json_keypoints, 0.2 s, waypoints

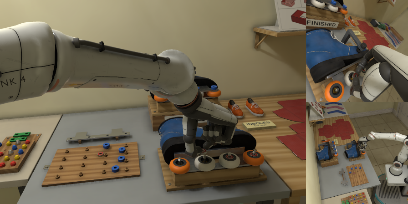R 505 -242 112, 0 0 -100, 74 -67 1, 5, tips 24 47 155, 26 82 157, 9 64 89, -14 60 79, -31 59 73. Base. Camera -110 -239 516, 90 20 -38, 19 -98 -5
{"arm": {"points": [504.2, -241.2, 232.2, 495.4, -233.4, 112.1, 513.9, -250.1, 112.2], "thumb": [24.2, 47.0, 155.1], "index": [25.8, 82.4, 157.1], "middle": [9.3, 64.0, 89.0], "ring": [-14.1, 60.2, 79.4], "little": [-31.3, 59.1, 72.6]}, "base": [0.0, 0.0, 0.000]}

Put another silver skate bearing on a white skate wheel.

{"arm": {"points": [504.8, -245.9, 226.3, 497.8, -239.8, 106.2, 513.3, -253.9, 106.4], "thumb": [25.3, 57.4, 150.7], "index": [27.6, 72.3, 151.8], "middle": [9.4, 64.1, 88.9], "ring": [-14.3, 60.6, 79.0], "little": [-30.3, 59.1, 73.1]}, "base": [-0.2, 0.6, 0.000]}
